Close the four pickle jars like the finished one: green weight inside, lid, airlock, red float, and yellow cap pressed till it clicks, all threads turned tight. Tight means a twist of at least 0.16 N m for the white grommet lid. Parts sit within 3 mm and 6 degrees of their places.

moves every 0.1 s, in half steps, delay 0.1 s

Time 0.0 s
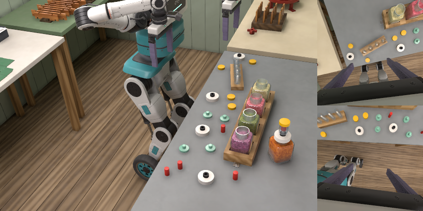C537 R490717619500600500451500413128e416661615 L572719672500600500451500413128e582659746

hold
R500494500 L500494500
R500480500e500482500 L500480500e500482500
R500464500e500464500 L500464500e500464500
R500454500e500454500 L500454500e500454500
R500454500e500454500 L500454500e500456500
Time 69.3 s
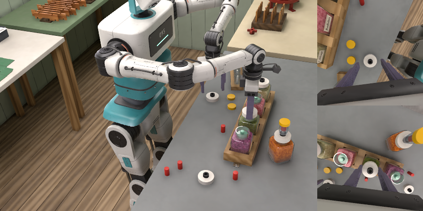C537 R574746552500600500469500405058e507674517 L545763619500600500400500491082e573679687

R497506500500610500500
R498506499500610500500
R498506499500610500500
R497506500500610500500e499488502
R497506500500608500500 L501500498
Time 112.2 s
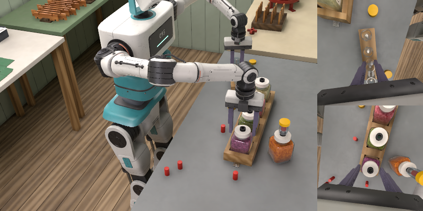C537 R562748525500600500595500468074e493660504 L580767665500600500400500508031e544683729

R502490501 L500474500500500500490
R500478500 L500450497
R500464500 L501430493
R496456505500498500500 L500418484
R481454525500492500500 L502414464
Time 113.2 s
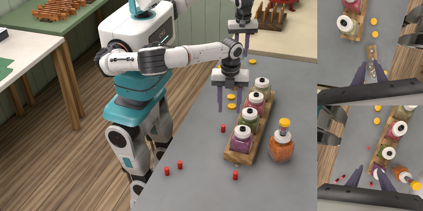C537 R548730543500600500599500486054e485648504 L582735642500600500400500508031e560676713

R433470580502476501500 L507478395
R432470581502474501500 L507484395
R433470583502474501500 L505488393
R435472581502474501500 L507490392
R433474580502476501500 L508490393e523482401
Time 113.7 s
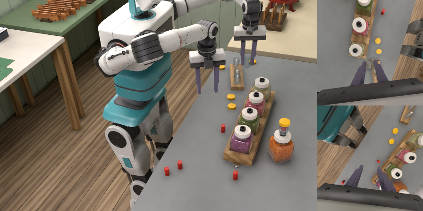C537 R531722563501600500600499507054e483641507 L583730616499600501400499508031e571673692

R436478577502476501500 L508490393
R448488563502480501500 L508492393
R463498545500484503500 L507496395
R482502524 L507502403
R495502509502496501500 L506510420
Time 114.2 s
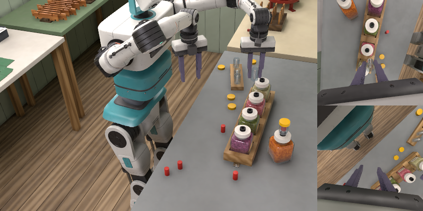C537 R518719579500600499597500526054e485635514 L585728587499600500400499508031e575670663

L504522453
L502528486
L502518501
hold
L502500501
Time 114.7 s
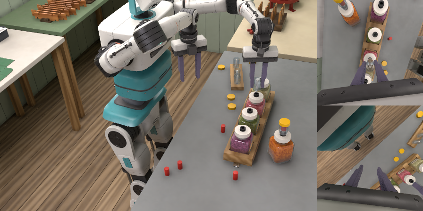C537 R517719580500600500596500526054e485635514 L586733579500600500400500508031e574672653

hold
hold
hold
L500510500
L500518500e500502503
L500520500
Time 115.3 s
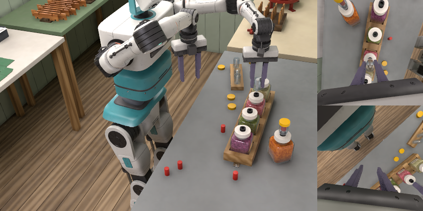C537 R517719580500600500596500526054e485635514 L586734579500600500400500508031e574673653

L501514498
L500510500
hold
hold
hold
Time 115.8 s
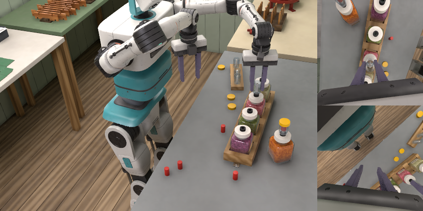C537 R517719580500600500596500526054e485635514 L586737579500600500400500508031e574674653

L500506500
L500514500500500500517
hold
hold
hold
hold
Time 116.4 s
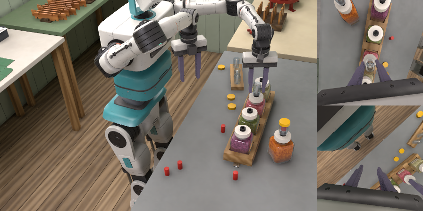C537 R517719580500600500596500526054e485635514 L586739579500600500400500508048e574675653

hold
L500498500
L500486500
L500470500
L500452500
R503498500500496500500 L502442504
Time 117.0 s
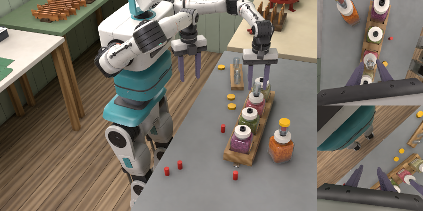C537 R517719580500600500596500526054e485635514 L586734579500600500400500508048e574673653

R517494502500476500500 L512450529500504500500
R534490503500450500500 L521464558500510500506e505482552
R560494507500426500500 L530474582500516500500e506486569
R581500510500408500500 L535480591502518501500e503494579
R590504509500402500500 L535484594502518501500e499500581
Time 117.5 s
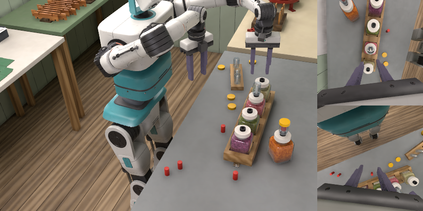C537 R527717581500600500576500565054e490639515 L591723592500600499401500517053e574668663

R591506511501400498500 L535486594500518500500e496502578
R591508511501400498500 L535486594500520500500e492504573
R591510511501400498500 L536486595503520500500e488502569
R593512509500400497500 L536488595503518500500e483500568
R593512509500400497500 L534488595500518500500
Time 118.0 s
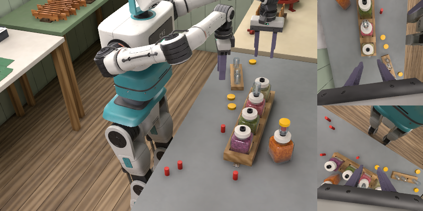C537 R552719584499600500493500600054e505652524 L601719618500600500406500534054e573668684

R590514509500400497500 L534490595500520500500
R583516508501402498500 L533494590500518500500
R564518505501416498500 L526504570503516500500
R541518504500436497500 L517508547503512500500
R521510503500464497500 L509506523
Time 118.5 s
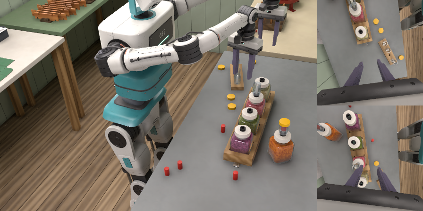C537 R573724586498600500420499560054e515662538 L609718641500600500413500549054e567671700

R507504501500488497500 L502502507500502500500
R501500498500498497500
hold
hold
hold
B500500504
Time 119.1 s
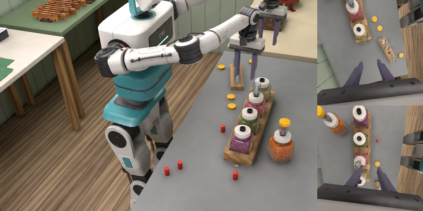C537 R574725586500600500414500551054e515663540 L609719643500600500414500551054e567671701

B500500515
B500500530
R502500504 L500500503 B500500544
B500500556
R500500503 L500500503 B500500565
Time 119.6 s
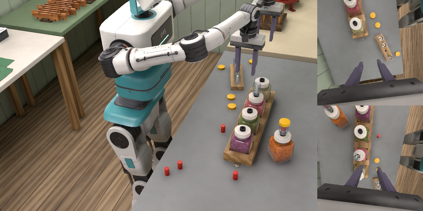C537 R577725596500600500410500544054e522663545 L607719655500600500410500543054e560671710

L500500503 B500500569
B500500569
B500500565
R500500500 B500500558
B500500547
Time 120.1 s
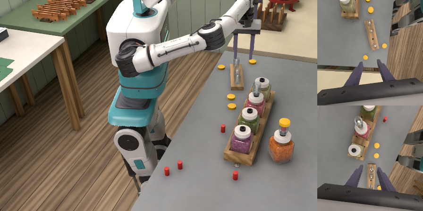C537 R579725626500600500402500520054e538663563 L593719691500600500402500519054e533671733

B500500534
R501500497 L501500497 B500500518
hold
R500500496 L502500495
hold
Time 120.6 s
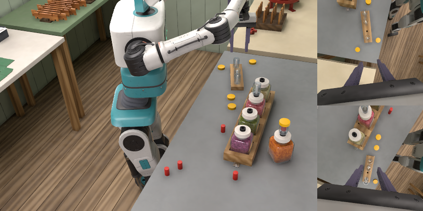C537 R577725639500600500400500509054e544663572 L584719705500600500400500509054e521671740

R500500500
hold
hold
R500500500
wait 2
R501520502
R499544503
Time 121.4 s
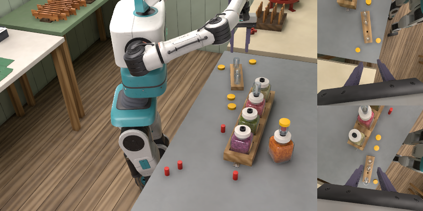C537 R577725639500600500400500510054e544663572 L585719705500600500400500509054e521671739

R499570503
R500586504
R501586506
R499576507
R499556503
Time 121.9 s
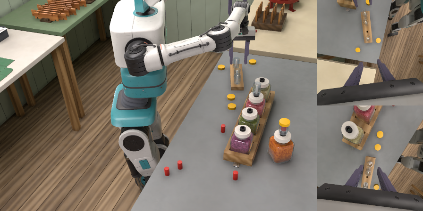C537 R577743640500600500400500510054e546673572 L585719705500600500400500509054e521671740

R500536500
R502518499
R500506500
hold
hold
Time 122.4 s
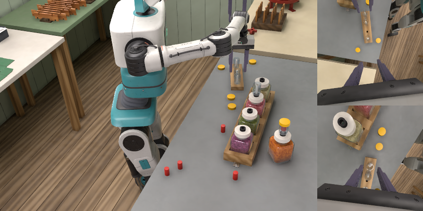C537 R577752640500600500400500509054e546677572 L585719705500600500400500509054e521671740

R502522499
R502544499
R500558500
R500560500
R500544500
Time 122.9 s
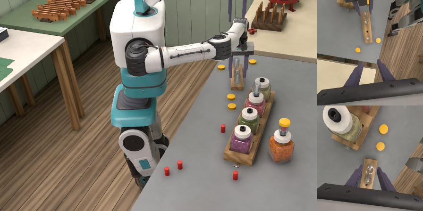C537 R577762640500600500400500510054e546682573 L585719705500600500400500509054e521671740

R500522500
hold
R500502500
R500500500500500500460
R500500500500500500460
R500500500500500500460
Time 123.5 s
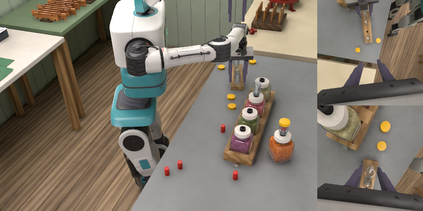C537 R577767640500600500400500509054e546685573 L585719705500600500400500509054e521671740

hold
R500500500500500500465
hold
R500496500
R500474500
R500452496
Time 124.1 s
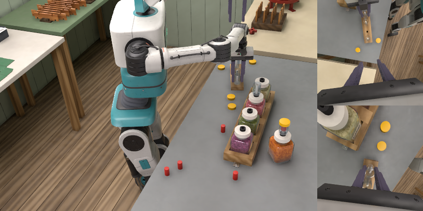C537 R577766640500600500400500509031e546685573 L585719705500600500400500509054e521671740

R495448469
R491456439
R490462417
R488464407
R487466401
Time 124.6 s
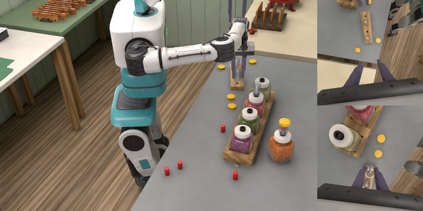C537 R576754629501600500400501509031e547677559 L585719705500600500400500509054e521671740

R487468399
R487470399
R487470401
R486472402
R486472402e458480414
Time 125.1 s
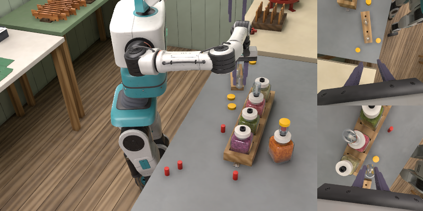C537 R572745602501600500400501510031e542672532 L585719705500600500400500509054e521671740

R487470401
R487470401
R487472401
R487472401
R487472401
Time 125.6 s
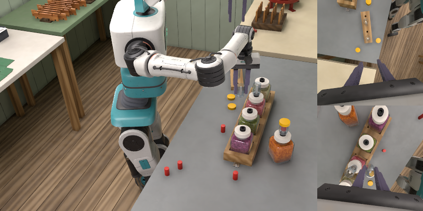C537 R569737574501600500400500509031e529668510 L585719705500600500400500509054e521671740

R487472401
R487472399
R487474399e436500454
R487478399e436502458
R486482402e438506464
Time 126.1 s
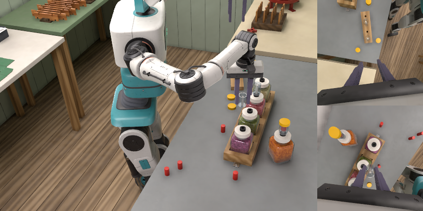C537 R565730547500600500400500509031e512669494 L585719705500600500400500509054e521671740

R488498412
R491514430
R495524459
R498528486
R500518500
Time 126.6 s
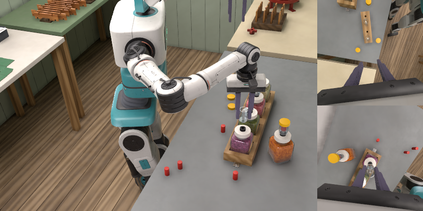C537 R562731526500600500400500509031e499673487 L585719705500600500400500509054e521671740

hold
R501500502
hold
R500502500
R500510500
R502518499
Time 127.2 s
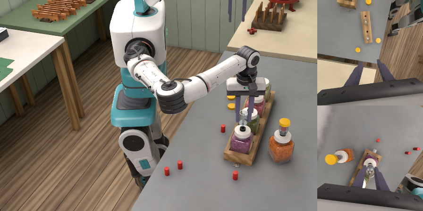C537 R563733526500600500400500510031e499673487 L585719705500600500400500509054e521671740

R503520501
R501516502
R500508500
hold
hold
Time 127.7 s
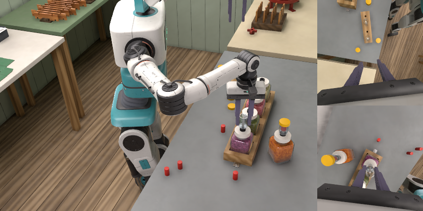C537 R563737526500600500400500509031e499674487 L585719705500600500400500509054e521671739

hold
R500506500
R500514500500500500517
hold
hold
hold
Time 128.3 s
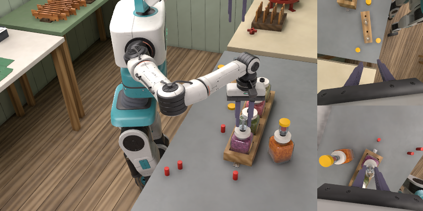C537 R563739526500600500400500509031e499675487 L585719705500600500400500509054e521671740

hold
hold
R500498500 L498502501
R500486500 L485512505500496500500
R500470500 L468526512500490500500
R501452502 L450540520500484500500
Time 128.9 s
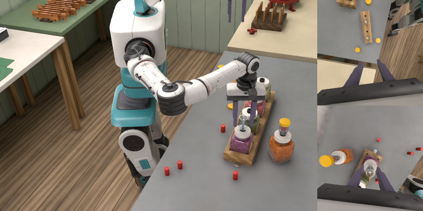C537 R563738526500600500400500510048e499674487 L583720705500600500400500508054e520672741

R494442501 L437552525500482500500
R464454498500496500500 L429558527500480500500
R431472493500490500496 L427560527498480501500
R406490489500484500500 L427560527498482501500
R396506491500482500500 L427560527501482502500
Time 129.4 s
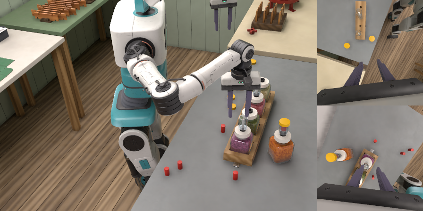C537 R555726525500600500400500506048e494673485 L566734712501600500400501490054e503678751

R400530491501482502500 L431560526501480502500
R412554493501480502500 L438560523500480500500
R432580495501480502500 L453550516500484500500
R455596496499480503500 L470538511500488500500
R472604497499480503500 L487520506
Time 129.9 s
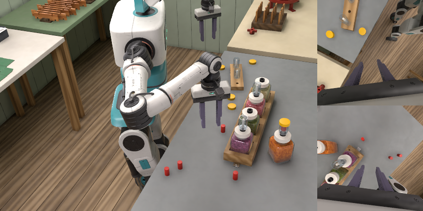C537 R531737523501600500401501488044e470681481 L549750718501600500404501473054e484682756

R484602498501482502500
R491584500502484499500 L500500500499500503500
R497560499500488500500
R500530500500494500500 L500500500500500500500
hold
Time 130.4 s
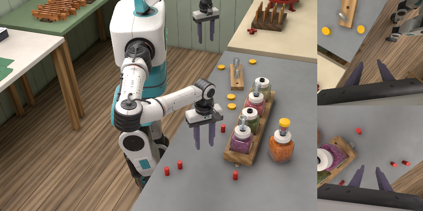C537 R527761523500600500404500472044e465683481 L547752718500600500404500471054e482682756

R500500500
hold
B500500499
B501500491
B502500476
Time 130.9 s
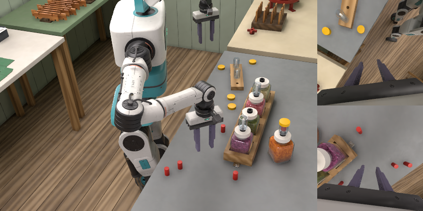C537 R527762523500600500404500472044e465683481 L547752718500600500404500471054e482682756

R499500498 L502500499 B503500460
L503500496 B503500446
B504500437
B504500433
R500500500 B504499433
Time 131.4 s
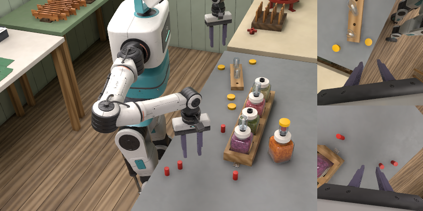C537 R511762513500600500401500488044e444683481 L564752703500600500401500487054e506682750

B504499438
B504500448
B503500461
B501500477
L500500503
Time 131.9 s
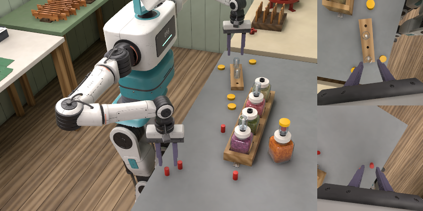C537 R490762504500600500400500509044e417683487 L581752678500600500400500508054e535682737

R501500501
L500500503
hold
hold
L499522504
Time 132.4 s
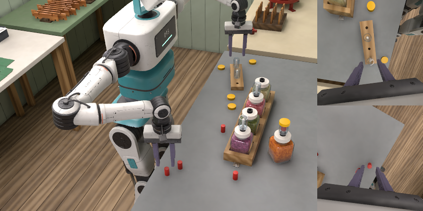C537 R488762504500600500401500510044e416683488 L582752677500600500400500509054e536682736

L499546507
L499560504
L500560500
L500542500
L500520500
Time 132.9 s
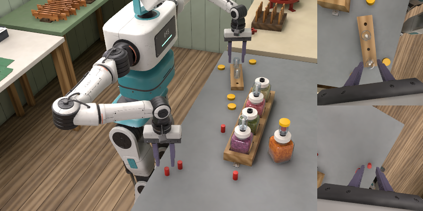C537 R488762504500600500401500510044e416683488 L582764678500600500400500509054e536683736

L500506500
L500502500
L500500500500500500460
L500500500500500500460
L500500500500500500460
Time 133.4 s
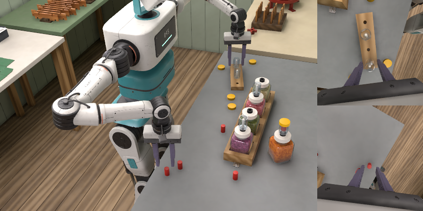C537 R488762504500600500401500510044e416683488 L582767678500600500400500509054e537683736

L500500500500500500460
L500500500500500500490
L500500500500500500490
L500496500500500500490
L500474500
L501450496
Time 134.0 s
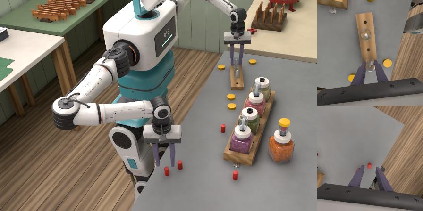C537 R488762504500600500401500510044e416683488 L582766678500600500400500509031e537683736

L504442479
L509444456
L515450433
L519454421
L518458415
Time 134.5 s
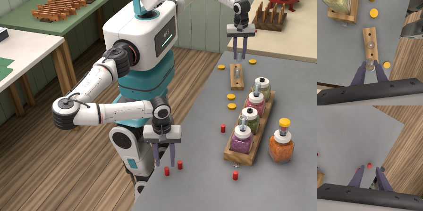C537 R488762504500600500401500510044e416683488 L585750664500600500400500509031e547682729

L518460412e570488437
Re501494499 L518462409e567484431
L520464408e560486427
L520466408e555490423
L518466409e548484421
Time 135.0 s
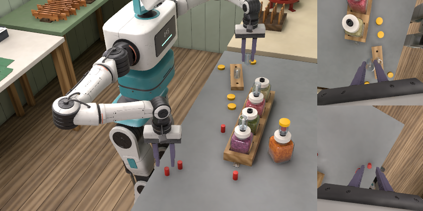C537 R488762504500600500401500510044e416682488 L590741642500600500400500509031e561680714

L518466409
L520468411
L520470408
L520472408
L519480418
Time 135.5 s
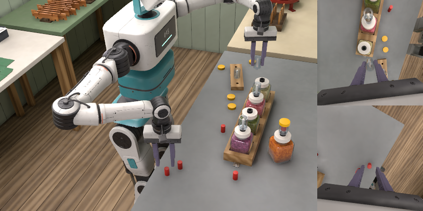C537 R488762504500600500401500510044e416683488 L595732617499600500400499509031e573676691

L516490432
L509510459
L503524486
L500520500
hold
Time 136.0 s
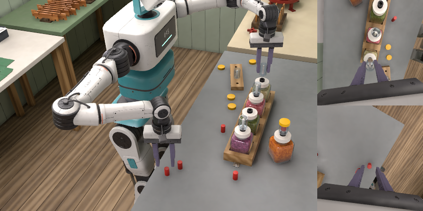C537 R488762504500600500401500510044e416683488 L597733605500600500400500509031e576675676

hold
hold
L500510500
L501518501
L501520501e500504503
L500516500e500498500
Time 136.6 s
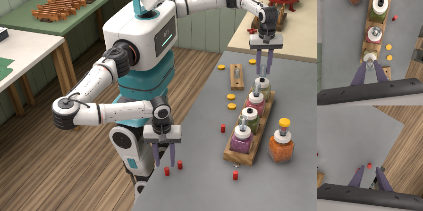C537 R488762504500600500401500510044e416683488 L598735605500600500400500509031e576677676

hold
hold
hold
L500500500
L500502500
L500510500
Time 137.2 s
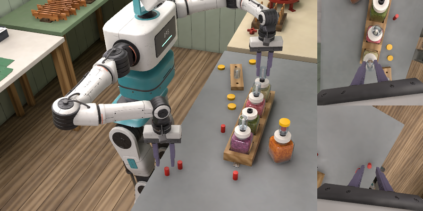C537 R488762504500600500401500510044e416683488 L598737605500600500400500509031e576676677

L500516500500500500517
hold
hold
L500502500
hold
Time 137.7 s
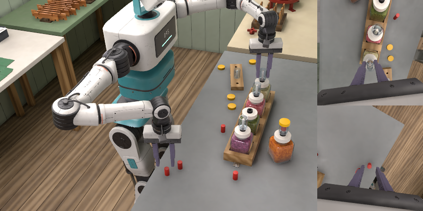C537 R488762504500600500401500510044e416683488 L598739605500600500400500509045e576678677

hold
L500496500
L500484500
L500470500
L500452500
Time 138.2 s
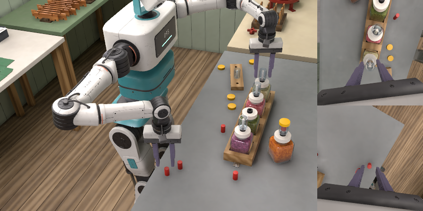C537 R488762504500600500401500510044e416683488 L598738605500600500400500509048e576677677

L497444503
L489454526
L481476551500500500506
L474500573
L469520584
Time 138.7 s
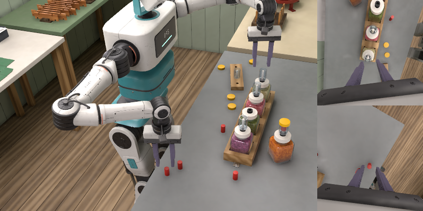C537 R488762503500600500401500510044e416683488 L595727611501600500400501509048e575673682

L466530587
L466534584e467512585
L466538584
L467540583
L469544581
